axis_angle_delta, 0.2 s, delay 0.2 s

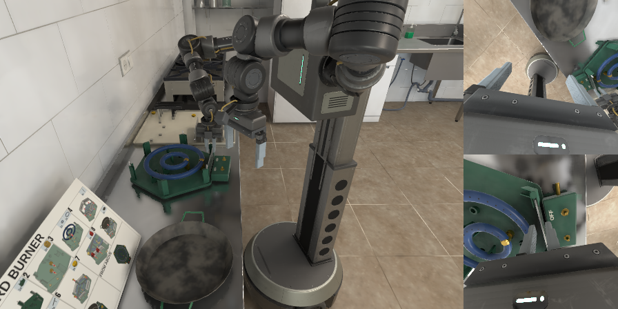R 413 -153 108, 0 0 -100, -93 36 0, 19. L 418 325 383, 0 0 -100, 38 -93 0, 110. Base. Camera 622 927 790, -23 -81 -54, -96 28 -1

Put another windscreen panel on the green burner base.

right position: 0.8 -9.5 2.2; rotation: 0.04 -0.12 0.99 1.1; gripper: 2.2
left position: 0.0 0.0 0.0
base: 0.0 0.0 0.0
